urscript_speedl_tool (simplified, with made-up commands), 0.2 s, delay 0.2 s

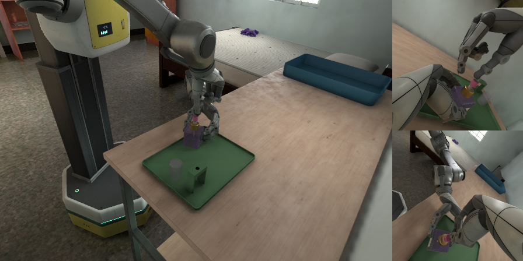R 47 351 588, -6 99 -8, 59 10 80, 14, tips 15 30 134, 16 72 136, 7 47 80, -11 44 71. L 35 428 576, -42 38 -83, -89 0 45, 47, tips 13 -17 134, 25 -80 135, 7 -79 135, -10 -78 131. Camera 478, 5 59 80, 100 -8 0

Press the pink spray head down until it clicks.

right: speedl(in_tool([0.001, 0.001, 0.024, -0.01, 0.05, -0.01]), a=5)
right: rq_move(221)
right: set_thumb([0.000, 0.000, 0.000])
right: set_index([0.000, 0.000, 0.000])
right: set_middle([0.000, 0.000, 0.000])
right: set_ring([0.000, 0.000, 0.000])
left: speedl(in_tool([0.000, 0.000, 0.000, 0.00, 0.00, 0.00]), a=5)
left: rq_move(176)
left: set_thumb([0.000, 0.000, 0.000])
left: set_index([0.000, 0.000, 0.000])
left: set_middle([0.000, 0.000, 0.000])
left: set_ring([0.000, 0.000, 0.000])
